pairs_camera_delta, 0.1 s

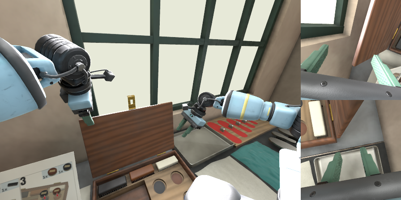R 166 168 595, -49 81 33, -40 -54 74, 38. L -216 36 395, -19 60 78, 34 79 -52, 88. Base. Head -44 24. Camera 543, 0 -91 -41

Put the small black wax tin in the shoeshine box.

R: position x=-2 y=+6 z=+50 rotation rx=-2.2 ry=+1.2 rz=-0.9 | L: position x=+0 y=+0 z=+0 rotation rx=-0.1 ry=+0.0 rz=+0.0 | base forward=+0 left=+0 turn_left=+0.0 | head pan=+0.1 tilt=+0.0
